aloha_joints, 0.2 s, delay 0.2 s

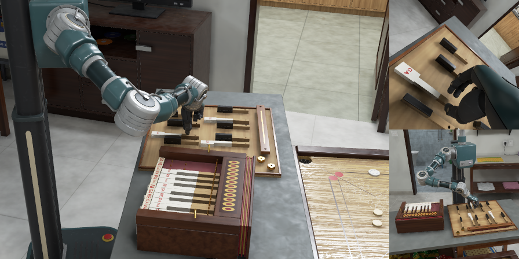R joints 56 51 -80 109 84 -49 -35, 431 -58 46, 1 -1 -100, 11 99 -1, 18, tips 15 30 124, 23 63 126, 7 63 126, -10 41 66, -21 39 60. Torso joints 729. Base. Camera 229 -1686 960, 12 86 -49, 99 -12 2
[0.970, 0.892, -1.399, 1.905, 1.459, -0.850, -0.603, 0.19, 0.015, 0.030, 0.124, 0.023, 0.063, 0.126, 0.007, 0.063, 0.126, -0.010, 0.041, 0.066, -0.021, 0.039, 0.060, 0.729, 0.000, 0.000, 0.000]

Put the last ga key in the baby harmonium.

[0.935, 0.883, -1.406, 1.874, 1.454, -0.815, -0.638, 0.19, 0.015, 0.030, 0.125, 0.023, 0.064, 0.125, 0.006, 0.063, 0.126, -0.010, 0.041, 0.066, -0.021, 0.040, 0.059, 0.729, 0.000, 0.000, 0.000]
